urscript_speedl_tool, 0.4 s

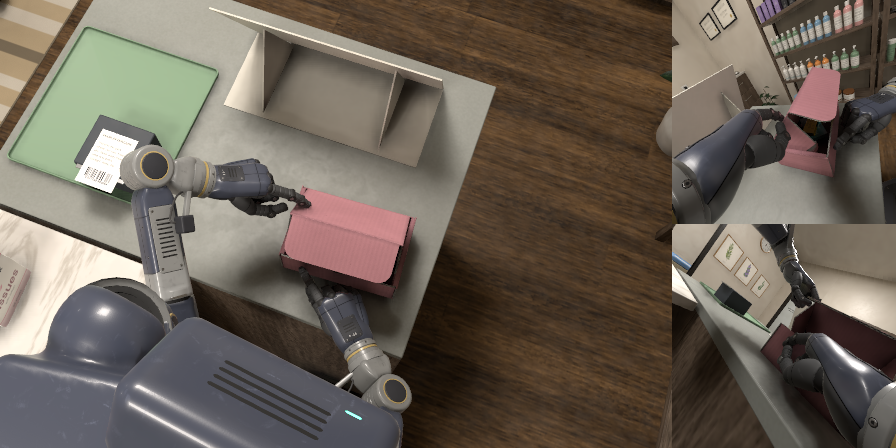R -25 1200 290, -30 72 62, -31 -69 65, 0, tips 33 78 94, 29 109 121, 5 40 64, -10 37 59, -22 38 55. L -110 1077 406, 33 93 -18, -91 26 -33, 0, tips 32 -78 94, 29 -113 120, 5 -40 64, -10 -38 59, -22 -38 55. Base. Camera 2096, 0 94 34, 100 0 0

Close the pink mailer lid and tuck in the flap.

speedl(in_tool([0.001, -0.001, 0.000, 0.00, 0.00, 0.00]), a=5) # right
rq_move(255) # right
set_thumb([0.000, 0.000, 0.000]) # right
set_index([0.001, -0.006, 0.001]) # right
set_middle([0.000, 0.000, 0.000]) # right
set_ring([0.000, 0.000, 0.000]) # right
set_little([0.000, 0.000, 0.000]) # right
speedl(in_tool([0.015, 0.022, 0.029, -0.01, -0.12, -0.05]), a=5) # left
rq_move(255) # left
set_thumb([0.000, 0.000, 0.000]) # left
set_index([0.001, 0.006, 0.001]) # left
set_middle([0.000, 0.000, 0.000]) # left
set_ring([0.000, 0.000, 0.000]) # left
set_little([0.000, 0.000, 0.000]) # left
set_base([0.000, 0.000, 0.000])
